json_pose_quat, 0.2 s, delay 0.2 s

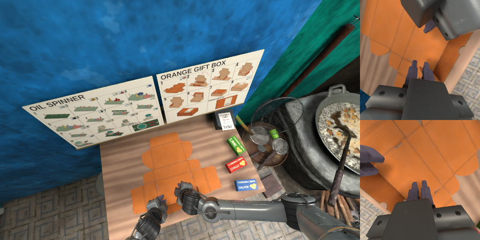R 238 -17 940, 33 16 -93, 87 -43 24, 11. L 200 81 957, 38 -21 -90, -91 -28 -32, 16. Base. Head -12 66. Camera 218 -13 1842, 40 -9 -91, -21 -98 0
{"right": {"position": [0.238, -0.017, 0.940], "rotation": [0.024, 0.826, 0.532, 0.187], "gripper": 0.011}, "left": {"position": [0.200, 0.081, 0.957], "rotation": [0.035, -0.769, 0.599, -0.221], "gripper": 0.016}, "base": [0.000, 0.000, 0.000], "head": [-0.210, 1.151]}

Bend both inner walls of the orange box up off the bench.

{"right": {"position": [0.217, -0.082, 0.969], "rotation": [-0.035, 0.914, 0.323, 0.243], "gripper": 0.026}, "left": {"position": [0.233, 0.158, 0.970], "rotation": [-0.083, -0.877, 0.409, -0.237], "gripper": 0.027}}
